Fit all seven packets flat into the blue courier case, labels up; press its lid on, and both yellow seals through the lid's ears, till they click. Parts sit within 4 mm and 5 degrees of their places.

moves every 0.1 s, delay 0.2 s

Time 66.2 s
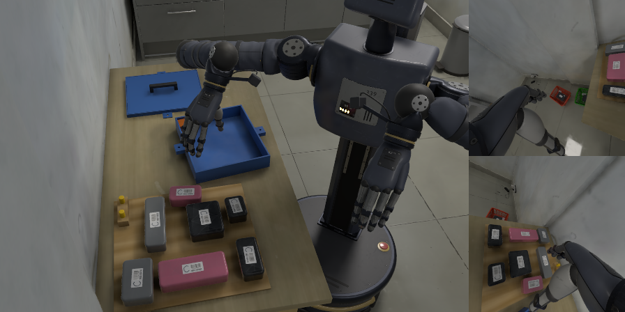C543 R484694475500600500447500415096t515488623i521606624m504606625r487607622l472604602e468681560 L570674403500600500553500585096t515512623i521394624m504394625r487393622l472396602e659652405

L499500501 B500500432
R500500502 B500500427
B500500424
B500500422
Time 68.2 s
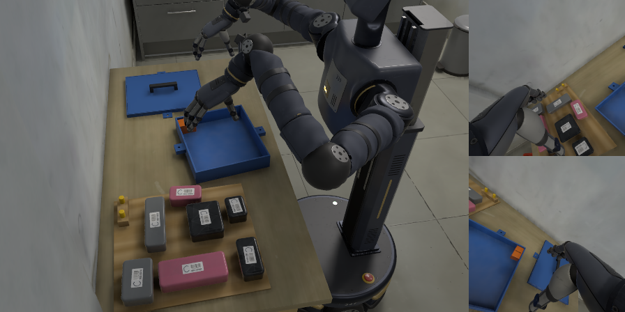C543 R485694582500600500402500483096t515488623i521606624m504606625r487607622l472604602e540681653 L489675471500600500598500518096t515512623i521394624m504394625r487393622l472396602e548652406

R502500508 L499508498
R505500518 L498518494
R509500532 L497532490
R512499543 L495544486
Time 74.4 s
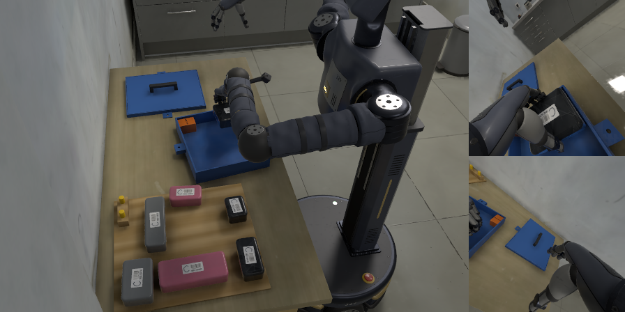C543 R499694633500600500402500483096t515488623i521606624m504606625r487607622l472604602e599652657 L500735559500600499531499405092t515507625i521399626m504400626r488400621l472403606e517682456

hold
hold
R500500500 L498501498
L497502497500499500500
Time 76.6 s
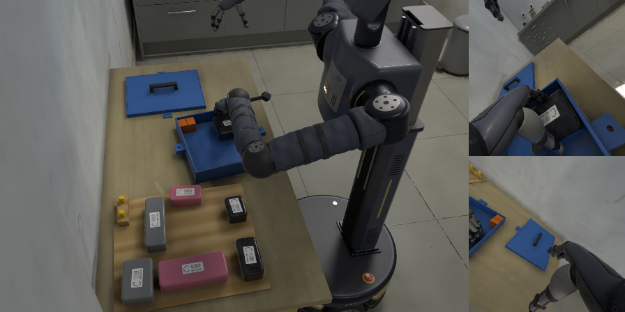C543 R499694633500600500402500483096t515488623i521606624m504606625r487607622l472604602e599652657 L500747559496599511531511406096t515509624i521397625m504398626r487398621l472402606e519693453

L495499517t500501500
L496500515
L497500508
L498500503t501498501
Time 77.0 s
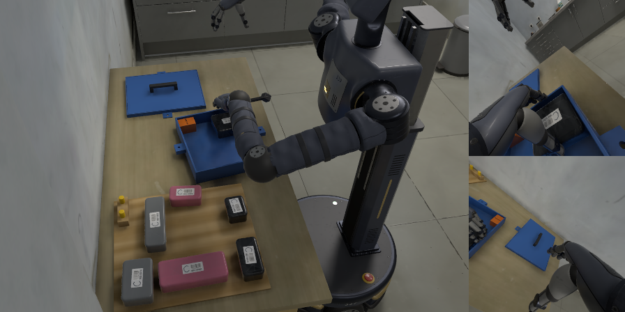C543 R499694633500600500402500483096t515488623i521606624m504606625r487607622l472604602e599652657 L498746564494598519530520407096t515512623i521400626m504396626r487394621l472398604e520696452

Lt500497501
L500500500t500496501
hold
Lt500497501
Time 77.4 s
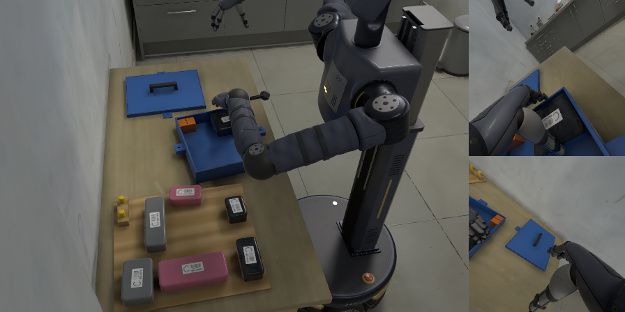C543 R499694633500600500402500483096t515488623i521606624m504606625r487607622l472604602e599652657 L498746565494598519530520407096t515512623i521400626m504396626r487394621l472398603e520696455

hold
L500498500t500495502i500500499m500503500r500505500
L500491500t500497501i500508500m500511500r500513500l500506503
L499483497500499500500t500501500m500511500r500513500
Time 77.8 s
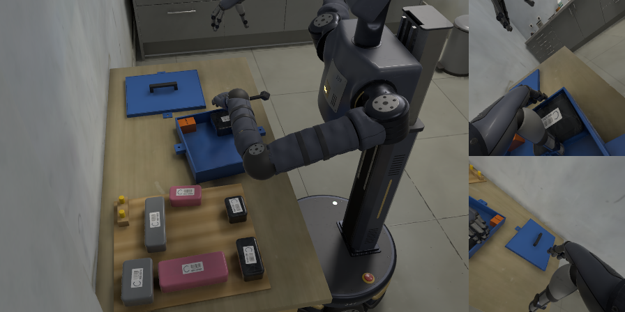C543 R499694633500600500402500483096t515488623i521606624m504606625r487607622l472604602e599652657 L498746565494598519530520407096t515510624i521400626m504396626r487394621l472398603e520696455

L493479483499494500500i500506499m500511500r500511500l500506503
L486480467498488499500i500500499m500505500l501506503
L479487454498484499500i500502500m500504500l501505502e507489464
L477496448498483499500t500497501i500499500m500500499l500503501
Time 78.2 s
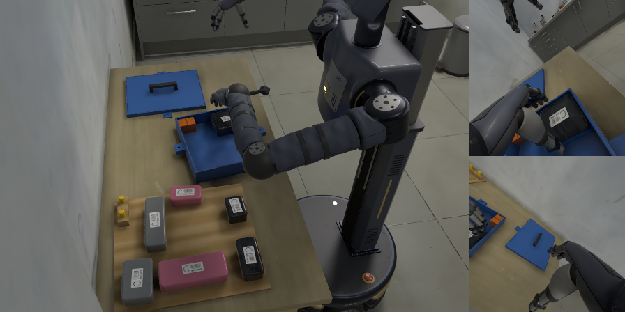C543 R499694634500600500402500483096t515488623i521606624m504606625r487607622l472604602e599652657 L496739562493598518534519408087t515510624i521408626m504407626r487408621l472404606e519693452

L476500446498482498500t500489503i500502500m500502500l500501500
L476500447498481498500t500495501m500501500
L476500448497482498500t500490500i500503500
L476500448497482498500l499497499e514494472
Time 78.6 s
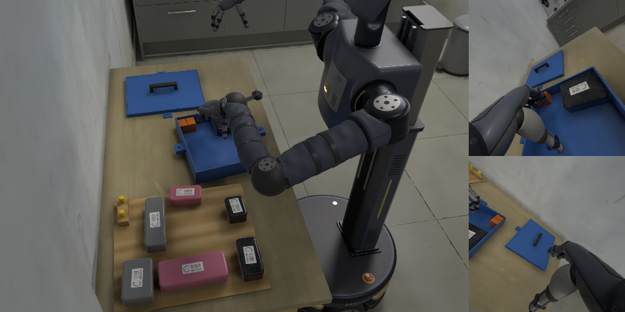C543 R499694633500600500402500483096t515488623i521606624m504606625r487607622l472604602e599652657 L485736537491599513560516422080t515505625i521409626m504411625r487411621l473411609e524690436

L476500447498482498500i500499500e514492474
L476500447498482498500t500492501i500507500m500503500
L475500447498482498500t500499500i500500499m499500500
L475500447498481498500t500493500i500502500m500502500
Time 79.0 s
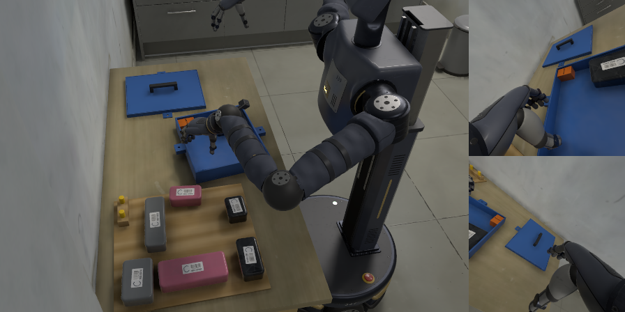C543 R499694633500600500402500483096t515488623i521606624m504606625r487607622l472604602e599652657 L475736513491599507580511441071t515497625i521411626m504411625r487411621l473412609e531688423

L476500447498481497500t500484499i500505500m500504500
L476500447499482497500t500502499i500499500m500499500e510493487
L475500447499482498500i500497500
L475500447499482498500
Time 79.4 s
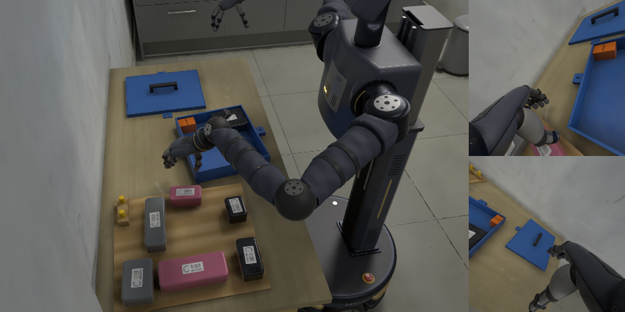C543 R499694633500600500402500483096t515488623i521606624m504606625r487607622l472604602e599652657 L464736490494600503594507466055t515485625i521416626m504415625r487411621l473411609e537687415

L476501447499482497500
L476502447499482497500
L477503452499483498500e500496499
L480505458499485499500e498497501
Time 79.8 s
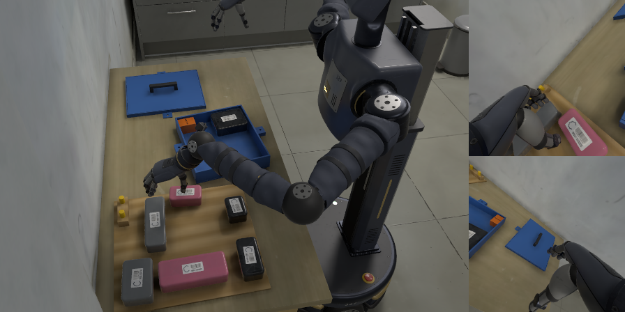C543 R499694633500600500402500483096t515488623i521606624m504606625r487607622l472604602e599652657 L454736466498600501600502493069t515495624i521412626m504412625r487411621l473411609e540685411

L487507471500490499500
L493509484500494499500
L497506493
hold
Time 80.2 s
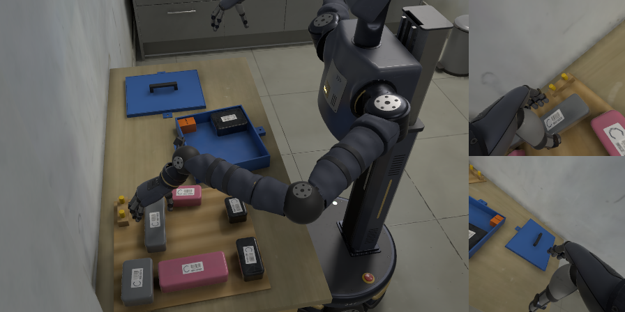C543 R499694633500600500402500483096t515488623i521606624m504606625r487607622l472604602e599652657 L447739450500600501599500512069t515495624i521411626m504412625r487411621l473411609e540685411

hold
hold
L500507500
L501515500
L501519501
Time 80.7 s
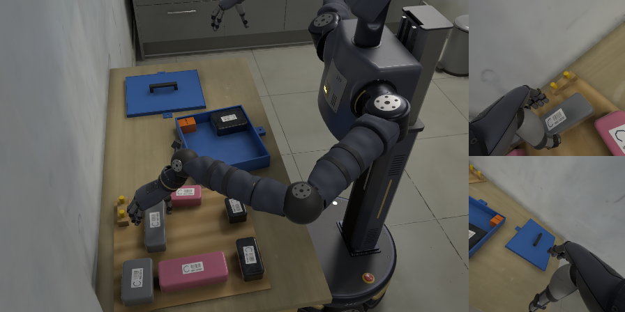C543 R499694633500600500402500483096t515488623i521606624m504606625r487607622l472604602e599652657 L446740449500600500599500513069t515495624i521411626m504412625r487411621l473411609e540685411

L500518501
L500512500500501501500
L501506500
hold
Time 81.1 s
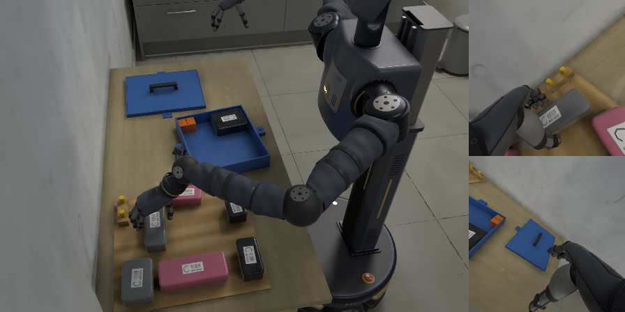C543 R499694633500600500402500483096t515488623i521606624m504606625r487607622l472604602e599652657 L446747449500600500599500513069t515495624i521411626m504412625r487411621l473411609e540689412

L500500500
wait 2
Lt500494500i500503500m500504500r500505500l500502500
Lt500487500i500511500m500512500r500512500l500510500
Lt500487500m500512500r500512500
